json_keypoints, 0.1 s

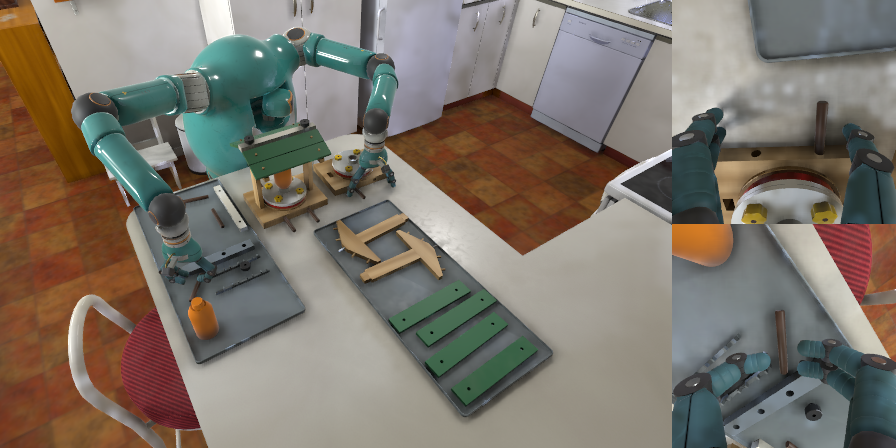R 403 -568 39, 0 0 -100, -83 -55 0, 26, tips 0 -22 129, 12 21 131, -12 21 130. L 520 32 21, 0 -1 -100, -46 -89 1, 126, tips 0 75 145, 12 -74 147, -12 -74 147. Base. Camera 1105 -865 874, -46 56 -69, 78 63 0
{"right": {"points": [403.6, -567.7, 159.5, 422.5, -555.6, 39.4, 384.2, -580.9, 39.6], "thumb": [0.0, -22.2, 129.1], "index": [11.5, 21.1, 130.7], "middle": [-11.5, 20.7, 130.2]}, "left": {"points": [519.7, 33.1, 140.9, 486.0, -32.5, 21.3, 553.3, 97.1, 20.5], "thumb": [0.0, 75.4, 145.1], "index": [11.5, -74.0, 146.6], "middle": [-11.5, -74.1, 146.6]}, "base": [0.0, 0.0, 0.000]}

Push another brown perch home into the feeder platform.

{"right": {"points": [404.2, -568.5, 157.0, 423.2, -556.3, 36.9, 384.7, -581.7, 37.1], "thumb": [0.0, -22.1, 129.1], "index": [11.5, 20.3, 130.8], "middle": [-11.5, 20.3, 130.2]}, "left": {"points": [519.8, 33.1, 140.9, 486.1, -32.5, 21.4, 553.4, 97.2, 20.5], "thumb": [0.0, 75.8, 145.9], "middle": [-11.5, -74.0, 146.6]}}
